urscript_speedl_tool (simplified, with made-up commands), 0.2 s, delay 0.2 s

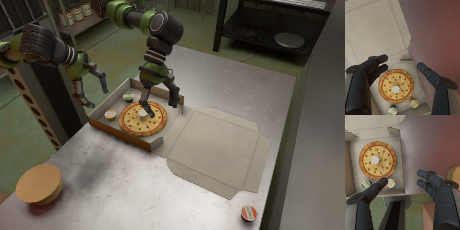R -254 510 580, 31 94 -16, -46 0 -89, 61, tips 0 -40 145, 12 39 147, -12 38 147. L -32 503 517, 19 95 -25, -80 0 -60, 61, tips 0 40 146, 12 -39 146, -12 -38 147. Base. Camera 710, 0 72 69, 100 0 0

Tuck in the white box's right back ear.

right: speedl(in_tool([0.000, 0.000, 0.000, 0.00, 0.00, 0.00]), a=5)
right: rq_move(130)
right: set_thumb([0.000, 0.000, 0.000])
right: set_index([0.000, 0.000, 0.000])
right: set_middle([0.000, 0.000, 0.000])
left: speedl(in_tool([0.007, 0.012, 0.000, -0.03, 0.03, 0.03]), a=5)
left: rq_move(130)
left: set_thumb([0.000, 0.000, 0.000])
left: set_index([0.000, 0.000, 0.000])
left: set_middle([0.000, 0.000, 0.000])
set_base([0.000, 0.000, 0.00])
